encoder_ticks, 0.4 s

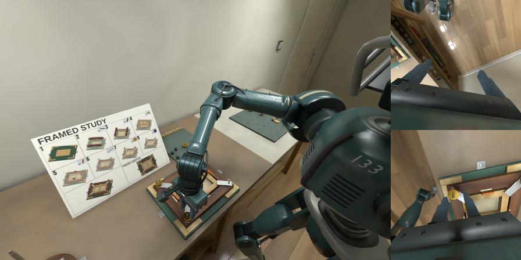R joints 96 15 -110 89 -83 72 29, 463 -27 882, 0 0 -100, 67 -74 0, 36. L joints -19 123 29 123 120 -78 44, 348 290 1056, 0 0 -100, 0 100 0, 110. Torso joints 377. Base. Camera 482 296 1432, -6 -82 -57, -100 3 6
3143,2221,801,3057,1101,2872,2379,36,1835,3451,2375,3452,3413,1157,2548,110,377,0,0,2048

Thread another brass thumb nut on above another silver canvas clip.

3168,2391,788,3168,1081,2880,1979,38,1835,3450,2374,3453,3412,1158,2549,110,378,0,0,2048
